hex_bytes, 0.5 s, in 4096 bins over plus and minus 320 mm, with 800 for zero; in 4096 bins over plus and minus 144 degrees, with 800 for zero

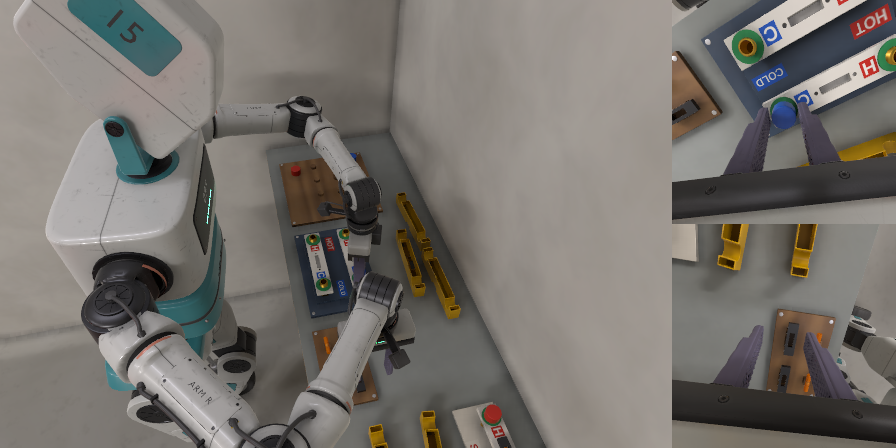R 59 883 434, 0 100 0, -98 0 -22, 53. L 44 929 713, -1 100 0, 13 1 99, 37. Base. Camera 991, -1 73 68, 100 2 0

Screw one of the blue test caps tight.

80080080080080080095D8008027FE8017FF47DB60800800800
